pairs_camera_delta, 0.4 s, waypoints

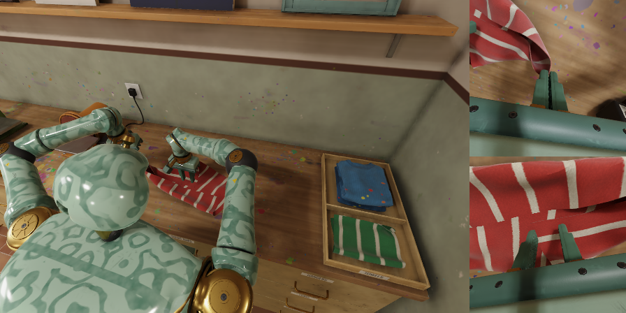R -198 93 925, 0 73 69, -96 -20 22, 32. L -396 4 888, 15 61 78, -98 0 19, 2. Base. Camera 738, -1 -73 -68

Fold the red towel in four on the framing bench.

R: position x=+2 y=+16 z=+14 rotation rx=+0.1 ry=+0.7 rz=+0.7 | L: position x=+0 y=+0 z=+0 rotation rx=+0.0 ry=-0.1 rz=+0.0 grip=-2 | base forward=+0 left=+0 turn_left=+0.0
